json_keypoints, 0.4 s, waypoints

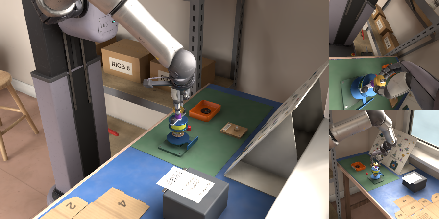R 447 -81 130, 1 0 -100, -51 86 -1, 23, tips 13 21 105, 20 57 105, 5 57 105, -8 34 49. Base. Camera 931 -831 652, -50 70 -51, 82 57 -1
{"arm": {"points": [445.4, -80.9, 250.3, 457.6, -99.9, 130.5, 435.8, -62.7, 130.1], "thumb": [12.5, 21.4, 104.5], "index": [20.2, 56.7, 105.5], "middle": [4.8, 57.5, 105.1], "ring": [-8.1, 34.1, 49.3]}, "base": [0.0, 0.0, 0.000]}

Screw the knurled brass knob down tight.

{"arm": {"points": [446.7, -80.5, 250.5, 439.8, -93.0, 130.6, 454.3, -68.6, 130.5], "thumb": [14.6, 36.4, 100.5], "index": [19.2, 49.7, 103.5], "middle": [4.6, 50.3, 103.0], "ring": [-8.1, 35.1, 47.9]}, "base": [-0.4, 0.0, 0.000]}
